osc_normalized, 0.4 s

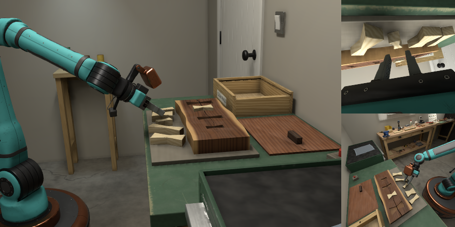R 638 47 72, 60 52 -61, -65 76 0, 33. Camera 987 -1041 411, -26 92 -29, 97 26 -4

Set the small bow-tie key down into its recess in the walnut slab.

[0.058, 0.050, -0.136, 0.007, -0.007, 0.001, 0.39]
